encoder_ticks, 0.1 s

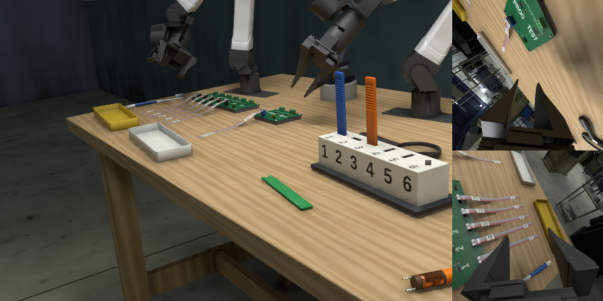R joints -57 -9 137 50 33 46, 295 -366 119, 71 44 -55, 70 -38 60, 75. L joints 51 -35 150 21 114 73, 261 104 87, 72 -24 -65, -28 76 -58, 35. Camera 1161 946 334, -59 -75 -30, -76 64 -10
1402,1949,3607,2613,2425,2575,75,2624,1649,3756,2282,3344,2879,35

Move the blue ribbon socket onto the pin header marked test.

1402,1949,3607,2613,2425,2575,75,2738,1805,3651,2310,3438,2809,32
